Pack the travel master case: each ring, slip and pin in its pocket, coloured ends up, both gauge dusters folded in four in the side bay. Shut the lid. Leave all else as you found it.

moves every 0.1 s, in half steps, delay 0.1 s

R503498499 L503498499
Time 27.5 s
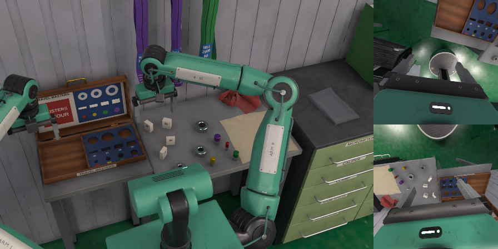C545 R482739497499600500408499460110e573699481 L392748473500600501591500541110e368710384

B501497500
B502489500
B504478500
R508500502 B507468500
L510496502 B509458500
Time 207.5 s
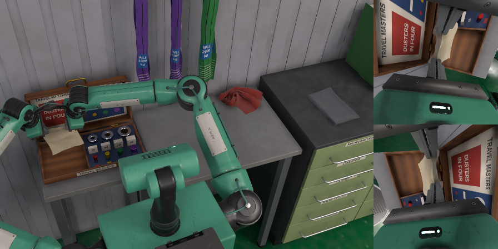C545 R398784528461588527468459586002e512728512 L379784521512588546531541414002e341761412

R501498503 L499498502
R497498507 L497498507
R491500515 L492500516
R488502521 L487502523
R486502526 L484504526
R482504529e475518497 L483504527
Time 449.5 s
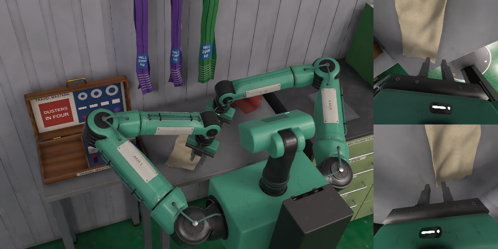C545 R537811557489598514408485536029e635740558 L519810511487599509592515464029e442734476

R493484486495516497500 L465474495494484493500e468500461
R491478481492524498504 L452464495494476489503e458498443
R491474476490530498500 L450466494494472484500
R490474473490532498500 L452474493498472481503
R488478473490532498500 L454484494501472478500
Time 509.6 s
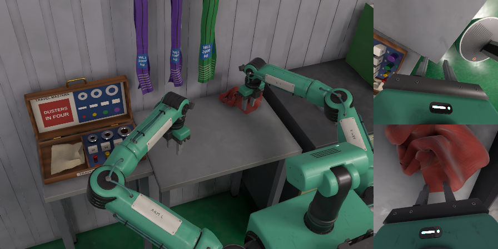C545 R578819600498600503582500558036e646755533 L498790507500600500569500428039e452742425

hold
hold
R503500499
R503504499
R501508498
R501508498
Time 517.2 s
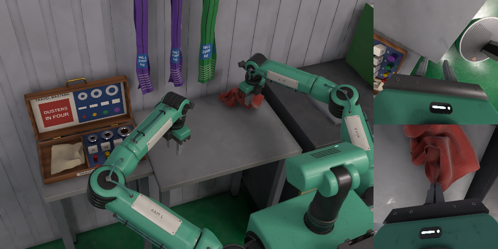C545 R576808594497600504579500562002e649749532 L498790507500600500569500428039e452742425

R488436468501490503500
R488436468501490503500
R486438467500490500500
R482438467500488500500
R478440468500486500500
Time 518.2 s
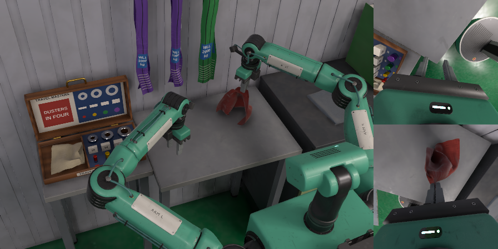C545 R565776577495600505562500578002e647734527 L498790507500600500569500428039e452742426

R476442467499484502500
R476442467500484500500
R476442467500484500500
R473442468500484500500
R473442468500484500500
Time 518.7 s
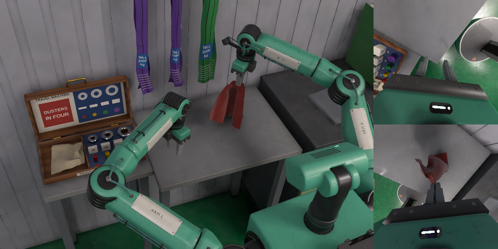C545 R558761569494600504550500586002e641726522 L498790507500600500569500428039e452742426

R472442470500484500500
R473440472500484500500
R474440475500482500500
R475444477500482500500
R477450478502486501500
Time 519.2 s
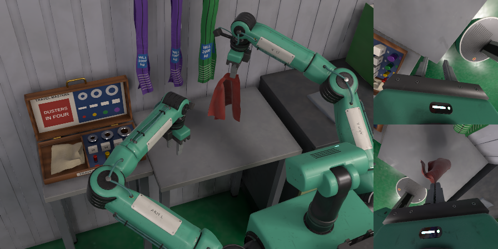C545 R550745561494600502536500593002e631720517 L498790507500600500569500428039e452742426

R483462483502490501500
R493476490500492500500
R500490496
R503496499
hold
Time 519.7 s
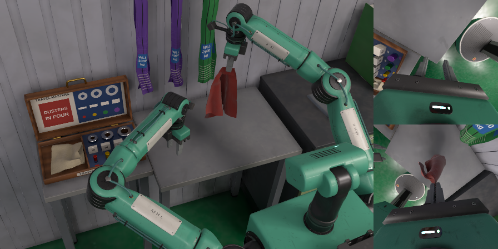C545 R546737558494600502528500596002e624718513 L498790507500600500569500428039e452742426

hold
hold
hold
hold
R505500498
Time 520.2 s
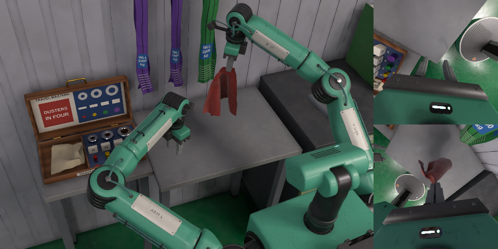C545 R546737558494600502528500596002e624718513 L498790507500600500569500428039e452742426

hold
hold
hold
hold
hold
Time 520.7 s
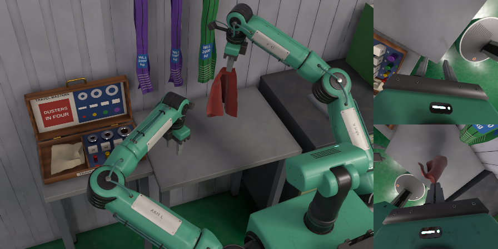C545 R546737558494600502528500596002e624718513 L498790507500600500569500428039e452742426

hold
hold
hold
hold
hold
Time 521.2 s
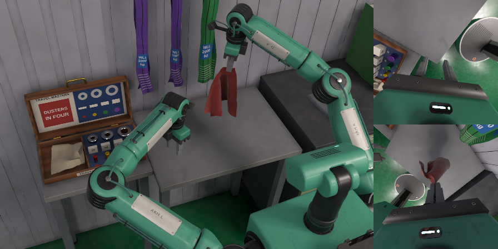C545 R546737558494600502528500596002e624718513 L498790507500600500569500428039e452742426

hold
hold
hold
hold
hold
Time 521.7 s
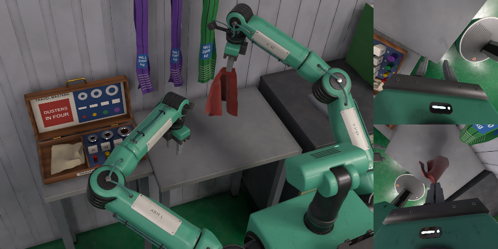C545 R546737558494600502528500596002e624718513 L498790507500600500569500428039e452742426

hold
hold
hold
hold
hold
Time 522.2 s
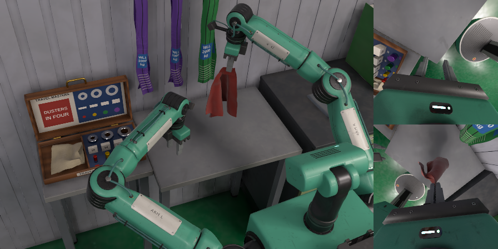C545 R546737558494600502528500596002e624718513 L498790507500600500569500428039e452742426

hold
hold
hold
hold
hold
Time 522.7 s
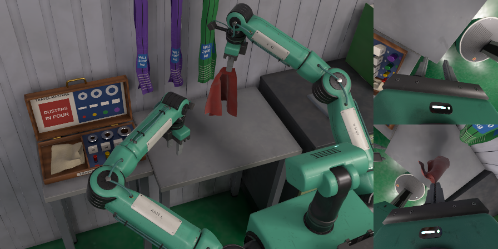C545 R546737558494600502528500596002e624718513 L498790507500600500569500428039e452742426

hold
hold
hold
hold
hold
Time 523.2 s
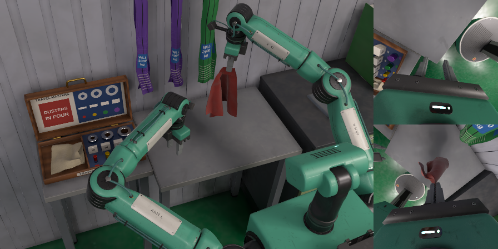C545 R546737558494600502528500596002e624718513 L498790507500600500569500428039e452742426

hold
hold
hold
hold
hold
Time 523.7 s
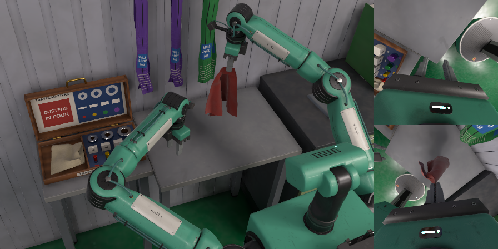C545 R546737558494600502528500596002e624718513 L498790507500600500569500428039e452742426

hold
hold
hold
hold
hold
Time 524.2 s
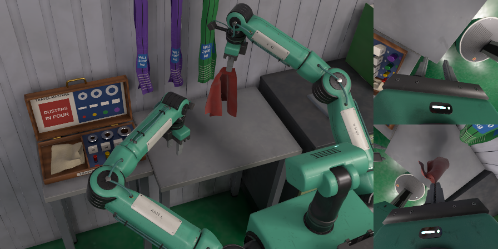C545 R546737558494600502528500596002e624718513 L498790507500600500569500428039e452742426

hold
hold
hold
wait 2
R503498499500498500500 L505498498501498498500
R501500498500494500500 L509496500503498497503
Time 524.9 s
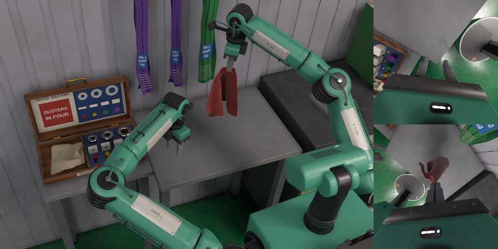C545 R546737558494600502528500596002e624718513 L498790507500600500569500428039e452742426

R501502498500488500500 L515492500509494495500
R501502498499482502500 L524490500513492491500
R501500498499480502500 L529488500516490490500e493500486
R500502500500478500500 L530488501517488488500
R500502500500478500500 L530486501517488488500
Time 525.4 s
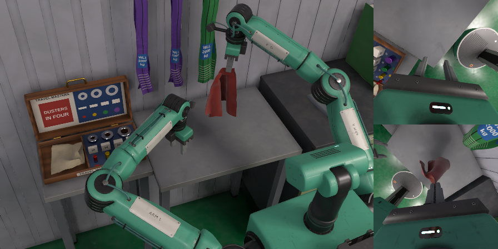C545 R546737558493600501516500599002e624718514 L502789507506599509573502432042e451742423

R500504500500478500500 L530488501517490488503
R500504500502476501500 L530488501517490488500
R501502498502476501500 L530486501517488488503
R501500498500478500500 L530486501517488488500
R501502498500478500500 L530486503517488488500
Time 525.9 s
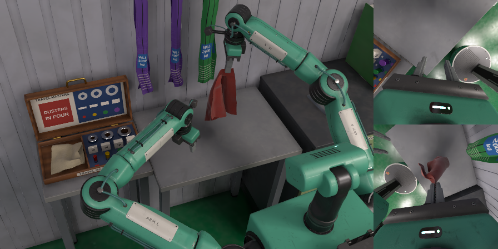C545 R545739559493600500495500600002e623720514 L510785508515595526581503441046e448744418

R500504500500476500500 L528486502517490488500
R502502501500476500500 L530486501517490486500
R502502501499478502500 L530486501517488486500e495504487
R500502500499478502500 L528486502517488488503e497498488
R502502501500478500500 L531486505517490488500
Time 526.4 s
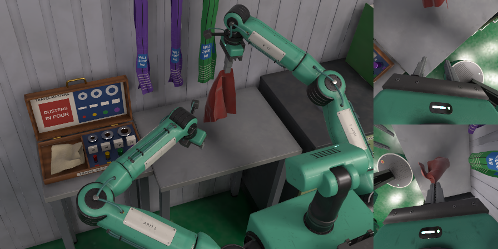C545 R544739559493600498474500596002e621721514 L517782508523588542587502450046e447745414

R503502499500478500500 L533488509518490489500
R501504498500476500500 L535490514519490491500
R500504500500476500500 L538492518519490491500
R500502500500478500500 L539494520519492491500
R501502498500478500500 L538496522521492492500
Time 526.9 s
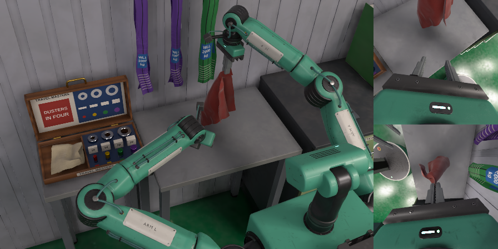C545 R544741559494600497454500589002e619723514 L525780512526577559591501459049e446745414

R501502498500476500500 L538494522520492494500
R502502501500476500500 L538494522520492494500e510502527
R502502501500478500500 L540494523521492492500e511504529
R503502499500478500500 L538494522521492492500
R501502498500478500500 L539494520521492492500
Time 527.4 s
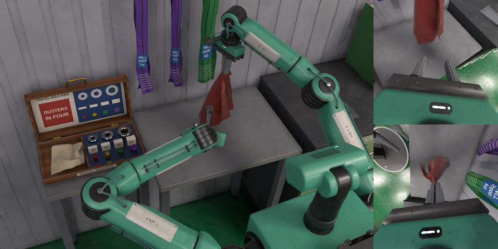C545 R543742560495600495436500577002e616724514 L535779518525562574594502466049e449746420

R501504498500478500500 L538492522521490492500
R500504500500478500500 L537492519519492491500
R502502501500480500500 L532494517519494493500
R501500498500486500500 L524494511513494495500
R503498497500492500500 L515496507508496497500
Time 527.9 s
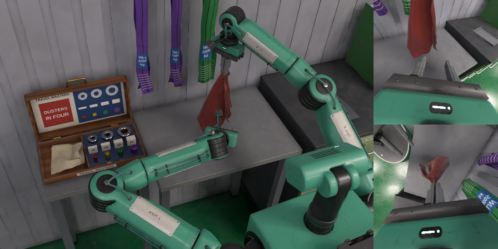C545 R542743560496600494422500562002e614725514 L545777524524546586596500473049e452752430

R503498497
hold
hold
hold
L503498499
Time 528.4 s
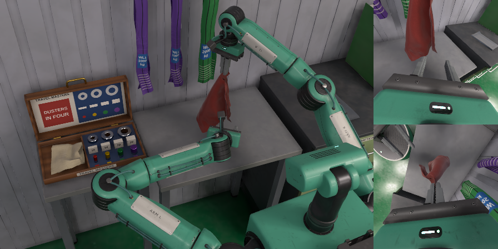C545 R542743560496600494420500559002e614725513 L546777525523542588597500475049e453753432

hold
hold
hold
hold
hold
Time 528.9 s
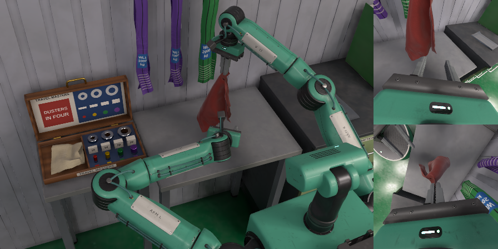C545 R542743560496600494420500559002e614725513 L546777525523542588597500475049e453753432

hold
hold
hold
hold
hold
hold
